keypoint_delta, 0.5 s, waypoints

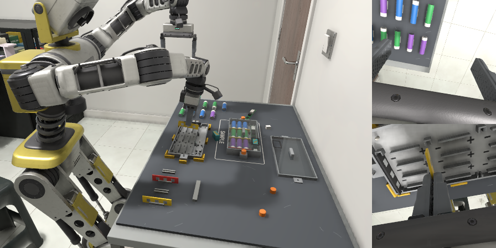R 16 449 901, -14 99 3, -17 1 -99, 2. L -27 252 1097, 0 100 0, -98 0 17, 110. Base. Camera 516, 1 45 89, 100 -1 0

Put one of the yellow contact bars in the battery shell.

R500513500500500493501499502 L500500500 B500500500
